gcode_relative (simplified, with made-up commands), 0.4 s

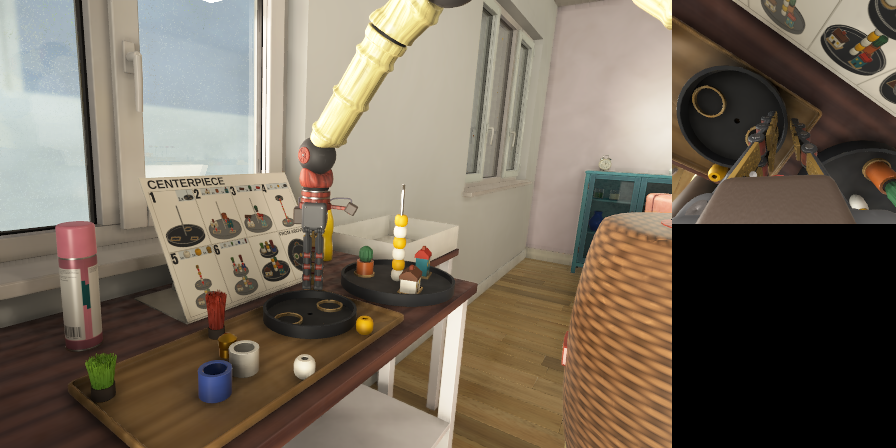R 713 -116 61, 0 0 -100, 52 -86 0, 20. Base. Camera 198 611 361, 53 -83 -19, -84 -54 4

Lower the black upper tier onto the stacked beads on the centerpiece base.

G91 G1 X0.5 Y-1.2 Z-8.6 A0.0 B0.0 C0.8 S20.4
